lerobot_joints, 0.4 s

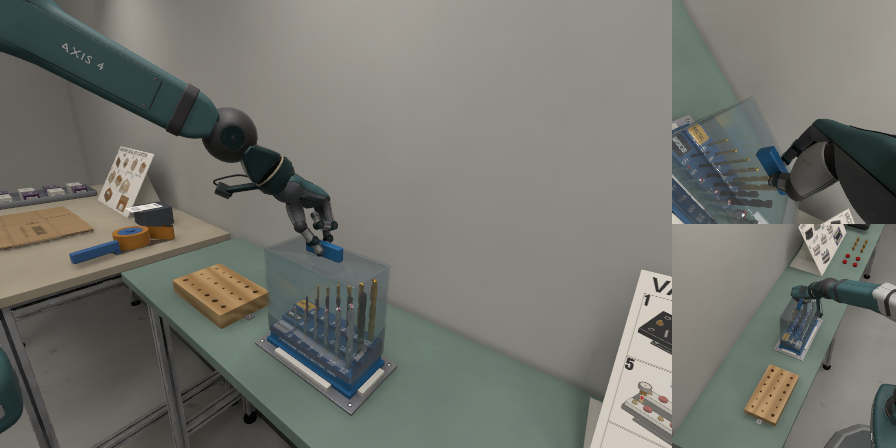R joints 41 9 111 14 -34, 480 -370 236, -5 -41 -91, 97 -24 5, 0, tips 16 36 124, 16 57 126, 7 45 63. Torso joints 618. Base. Camera 15 -613 460, 85 40 -33, 43 -90 2
{"j1.pos": 40.7, "j2.pos": 9.2, "j3.pos": 110.7, "j4.pos": 14.2, "j5.pos": -34.3, "grip.pos": 0, "thumb_x.pos": 15.7, "thumb_y.pos": 35.6, "thumb_z.pos": 123.7, "index_x.pos": 16.1, "index_y.pos": 57.1, "index_z.pos": 125.7, "middle_x.pos": 6.8, "middle_y.pos": 44.9, "middle_z.pos": 62.8, "t1.pos": 617.9, "forward.pos": 0.0, "left.pos": 0.0, "turn_left.pos": 0.0}

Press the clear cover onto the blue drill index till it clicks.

{"j1.pos": 40.8, "j2.pos": 10.7, "j3.pos": 112.3, "j4.pos": 11.1, "j5.pos": -34.5, "grip.pos": 0, "thumb_x.pos": 21.7, "thumb_y.pos": 77.8, "thumb_z.pos": 99.6, "index_x.pos": 26.0, "index_y.pos": 13.3, "index_z.pos": 95.5, "middle_x.pos": 6.8, "middle_y.pos": 44.8, "middle_z.pos": 62.6, "t1.pos": 617.9, "forward.pos": 0.2, "left.pos": 0.0, "turn_left.pos": 0.0}
